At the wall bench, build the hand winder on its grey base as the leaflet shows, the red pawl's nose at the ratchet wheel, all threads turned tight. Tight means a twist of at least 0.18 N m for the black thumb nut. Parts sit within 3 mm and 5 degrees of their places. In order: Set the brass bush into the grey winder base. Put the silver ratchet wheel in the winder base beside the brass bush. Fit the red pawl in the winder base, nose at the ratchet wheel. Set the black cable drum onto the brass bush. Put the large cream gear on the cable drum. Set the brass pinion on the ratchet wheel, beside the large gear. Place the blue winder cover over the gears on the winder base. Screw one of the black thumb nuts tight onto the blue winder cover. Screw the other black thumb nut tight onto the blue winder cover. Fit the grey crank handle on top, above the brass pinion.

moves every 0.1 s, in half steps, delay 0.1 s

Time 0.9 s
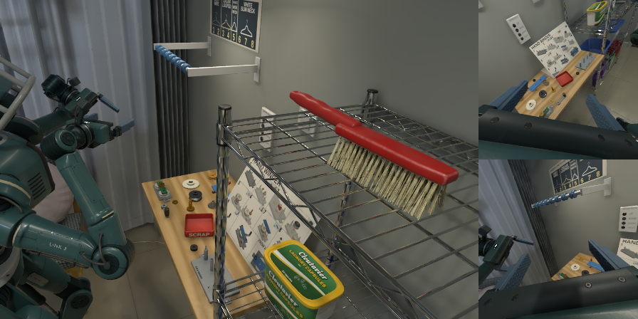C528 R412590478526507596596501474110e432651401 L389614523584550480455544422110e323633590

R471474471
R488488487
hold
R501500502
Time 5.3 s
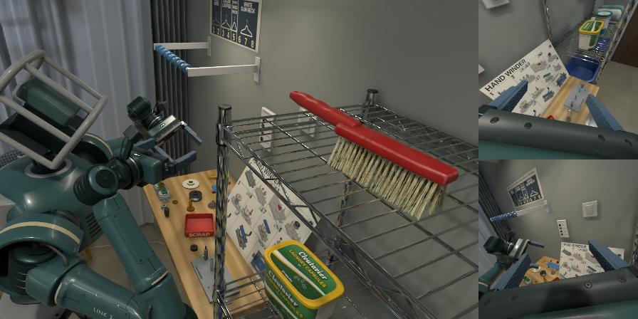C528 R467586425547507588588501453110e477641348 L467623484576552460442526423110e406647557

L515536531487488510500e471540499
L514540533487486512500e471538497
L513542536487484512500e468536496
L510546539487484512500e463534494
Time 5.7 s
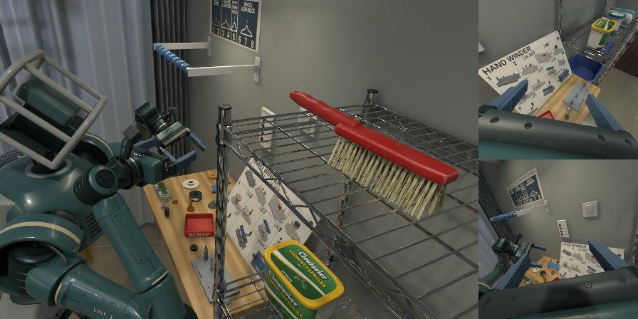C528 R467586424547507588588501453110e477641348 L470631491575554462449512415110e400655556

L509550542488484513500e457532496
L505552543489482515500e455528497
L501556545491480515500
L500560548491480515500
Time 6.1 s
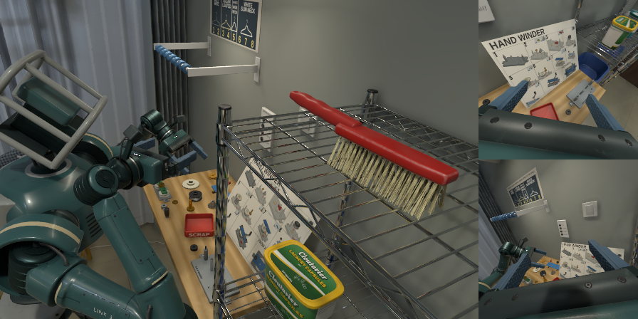C528 R467586424547507588588501453110e477641348 L471643501574559467460500408110e390662555

L496560549493480516500e448518495
L490562549495480515500e444510495
L486562549496480517500e444508495
L482562551498480516500e446504494
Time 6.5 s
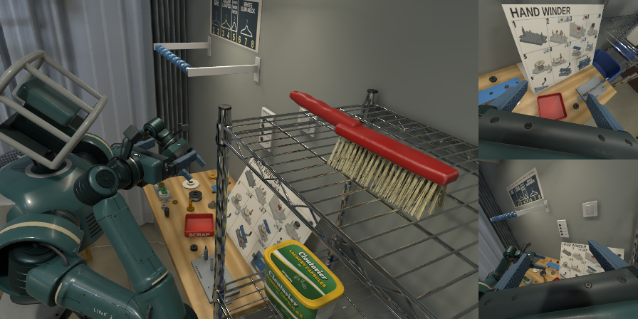C528 R467586424547507588588501453110e477641348 L469656512571566475475491404110e378666554

L479560550500480515500e446500494
L475558549501480517500e448496495
L472556548501482517500e450492495
L470554547502482516500e452488494
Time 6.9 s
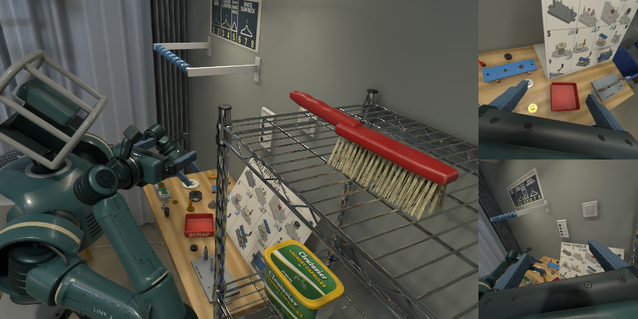C528 R467586424547507588588501453110e477641348 L464669523565574485490488401110e366666552

L469550545504484516500e455486495
L467544542503486514500e459484495
L468540539505486513500e462482496
L468538537505488513500e466480497
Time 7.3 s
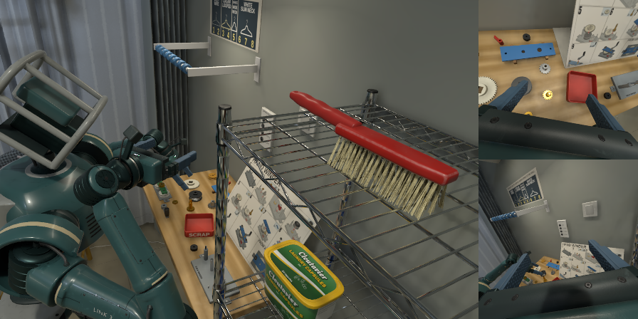C528 R467586424547507588588501453110e477641348 L457679532558581494503491400110e357662551

L468534533505490513500e471478497
L469530530505490513500e473480498
L472524527505490511500e478480498
L475522523506492508500e482482499
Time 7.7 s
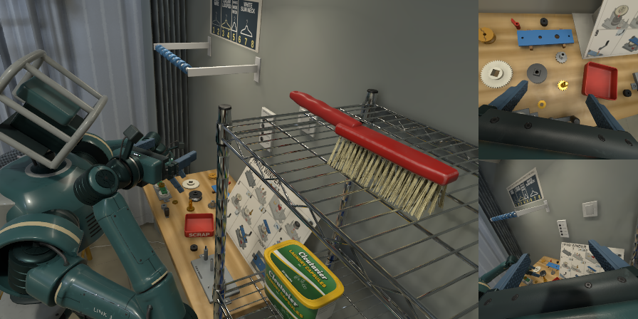C528 R467586425547507588588501453110e477641348 L450686539551586502511495401110e351658550

L479518522506494508500e483484501
L482514518503496507500e485486500
L485512515502496506500e488488498
L487510510502496504500e490492497
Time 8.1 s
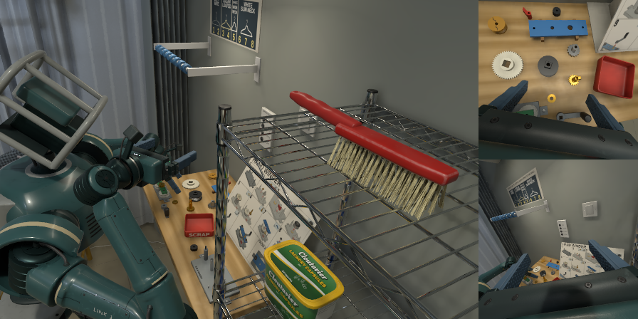C528 R467586424547507588588501453110e477641348 L446689543547588506515498401110e348656550

L492506507502498504500
L495502504
hold
hold
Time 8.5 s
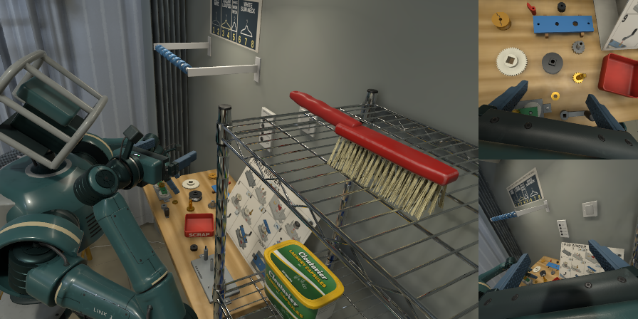C528 R467586424547507588588501453110e477641348 L444690544545589507516500401110e347655550

L500502500500500500460
L500514500500500500460
L499524498500500500460
L497528497500500500460
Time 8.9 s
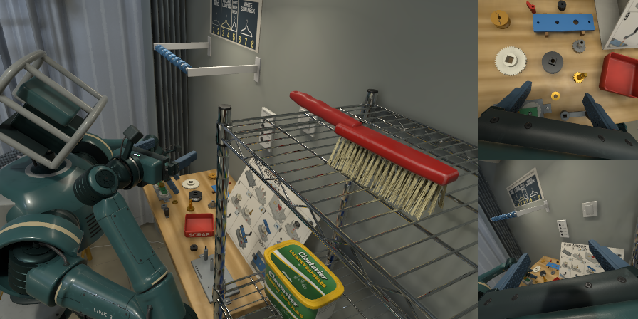C528 R467586424547507588588501453110e477641348 L444693544545589507516500401088e346655549

L497530499500498500460
L497530499501498502460
L497528499501500502468
L497528499
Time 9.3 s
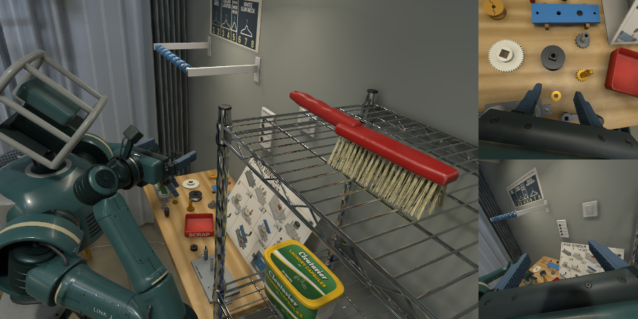C528 R467586424547507588588501453110e477641348 L444699543544590508517500401052e345656549

L497530499e495498498
L497532499
L497536497
L497538499
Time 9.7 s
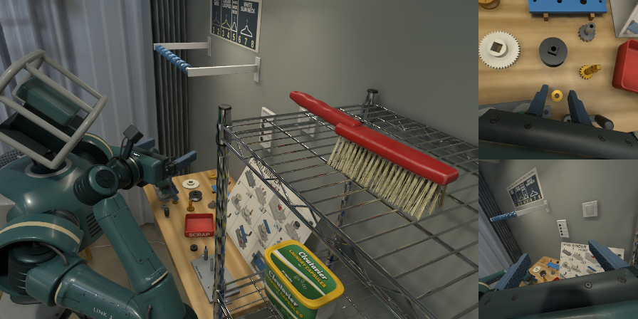C528 R467586424547507588588501453110e477641348 L443705543544590507517500401038e345656548

L498536501
L498522501
hold
L500506500501500502462
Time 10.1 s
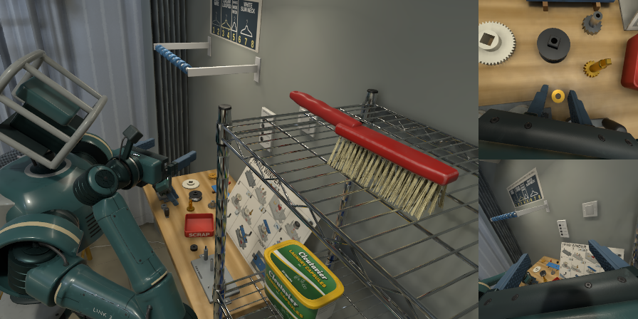C528 R467586424547507588588501453110e477641348 L443710543545589507516500401038e344657547

hold
hold
hold
hold
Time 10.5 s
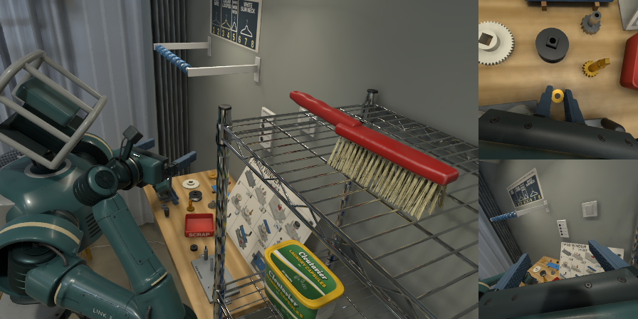C528 R467586424547507588588501453110e477641348 L443710542544589507516500401022e344657547

hold
L497494503
L499472503
L502452499
L501446497e505490507
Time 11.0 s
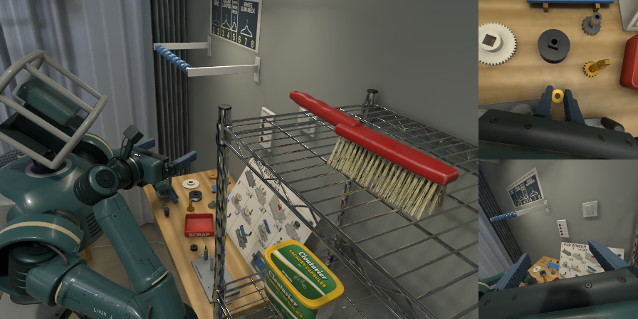C528 R467586425547507588588501453110e477641348 L443706543544590508516500401022e344657548

L499460498e502490506
L500482500
hold
hold
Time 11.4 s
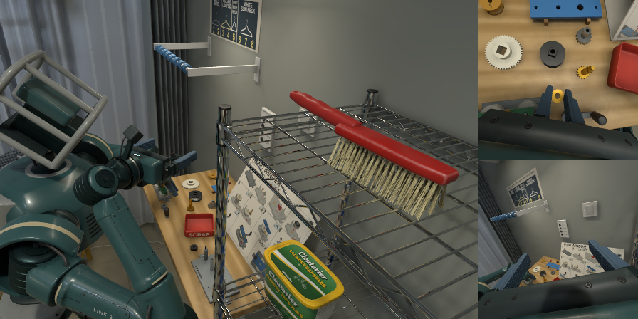C528 R467586424547507588588501453110e477641348 L443700543544590508516500401022e345655548

hold
Le498514494
L498500501e501530487
Le501542480
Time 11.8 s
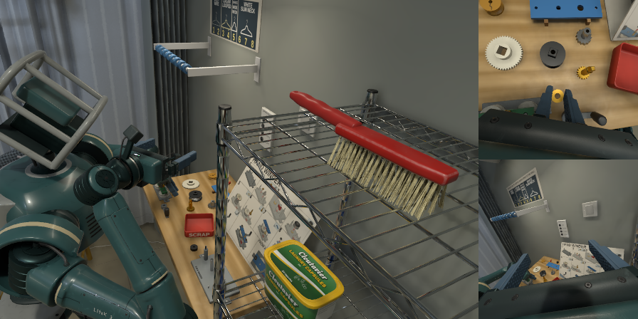C528 R467586424547507588588501453110e477641348 L443700543544590508516500401022e345658547

L499500503e504548477
Le507550475
L505498487e517548478
L518492460498502501500e532530498
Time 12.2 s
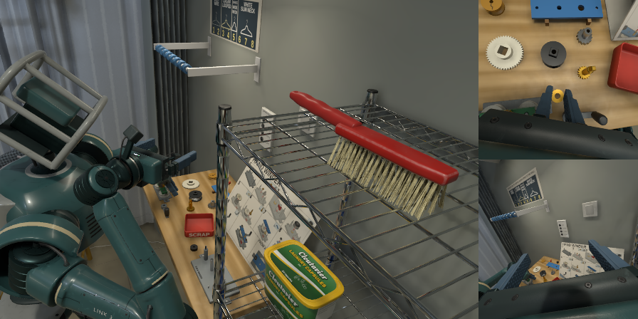C528 R467586425547507588588501453110e477641348 L443700542544590507516500401022e347669542

L534486434498506501500e547504524
L543482415500510500500
L545482410500510500500
L542484413498510501500e587486538
